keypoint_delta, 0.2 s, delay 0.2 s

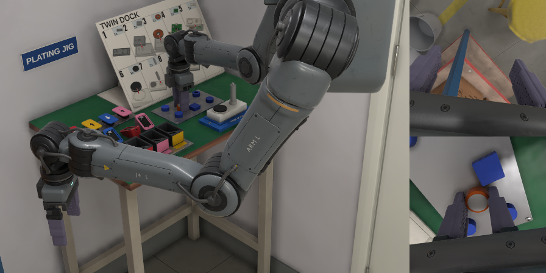R -100 943 1806, 0 100 0, 49 0 -87, 30. L -323 864 1107, 0 100 0, -10 0 -100, 94. Base. Camera 1783, -1 51 86, 100 3 0

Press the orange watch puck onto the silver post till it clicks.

R500491500515499474486499526 B500500500
